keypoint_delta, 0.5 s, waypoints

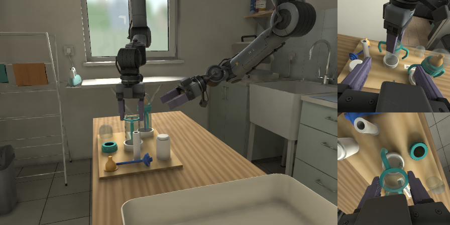R -137 245 859, -1 100 0, -100 -1 6, 58. L -7 199 898, -87 43 -26, -28 0 96, 94. Base. Camera 375, 0 26 97, 100 1 0

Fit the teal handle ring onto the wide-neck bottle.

R500504500496500500504500500 L500500500499500500500500500
